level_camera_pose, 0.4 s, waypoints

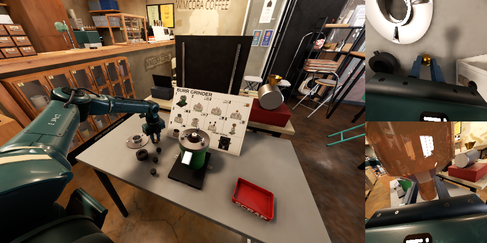R 515 256 226, -60 -1 80, 80 0 60, 42. L -151 505 544, -1 100 0, 76 1 65, 23. Base. Head 29 35. Camera 532, 0 57 82, 100 0 0
R629564307440499580580500560042 L462626386499600500576501565023 B500500500 E500500

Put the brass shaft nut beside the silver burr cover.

R629564306440499580580500560032 L462628386500600500576500565038
